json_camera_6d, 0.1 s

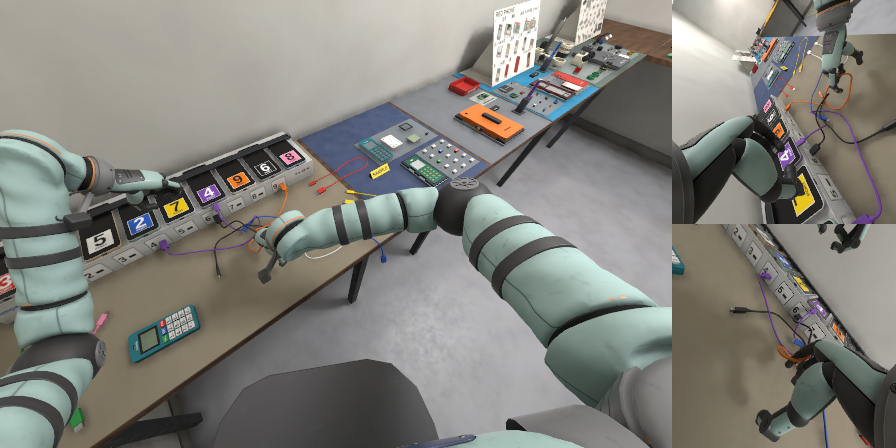R -162 75 603, -3 58 82, -74 -57 37, 44, tips 13 0 100, 12 78 101, 5 36 62. L -367 -43 515, -14 46 88, -74 54 -40, 12, tips 14 -22 90, 14 -57 92, 5 -36 62. Base. Head -9 46. Camera 1330, 2 -58 -82
{"right": {"position": [-0.162, 0.075, 0.603], "rotation": [-0.677, 0.589, -0.441, -0.735, -0.566, 0.373], "gripper": 0.044, "thumb": [0.013, 0.000, 0.100], "index": [0.012, 0.078, 0.101], "middle": [0.005, 0.036, 0.062]}, "left": {"position": [-0.367, -0.043, 0.515], "rotation": [0.659, 0.704, -0.264, -0.739, 0.540, -0.403], "gripper": 0.012, "thumb": [0.014, -0.022, 0.090], "index": [0.014, -0.057, 0.092], "middle": [0.005, -0.036, 0.062]}, "base": [0.000, 0.000, 0.000], "head": [-0.149, 0.798]}

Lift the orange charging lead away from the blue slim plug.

{"right": {"position": [-0.165, 0.062, 0.594], "rotation": [-0.678, 0.589, -0.441, -0.735, -0.567, 0.372], "gripper": 0.044, "thumb": [0.012, 0.001, 0.100], "index": [0.012, 0.079, 0.102], "middle": [0.005, 0.036, 0.062]}, "left": {"position": [-0.367, -0.043, 0.515], "rotation": [0.659, 0.705, -0.264, -0.739, 0.540, -0.403], "gripper": 0.012, "thumb": [0.014, -0.022, 0.090], "index": [0.014, -0.057, 0.092], "middle": [0.005, -0.037, 0.062]}, "base": [0.000, 0.000, 0.000], "head": [-0.149, 0.798]}
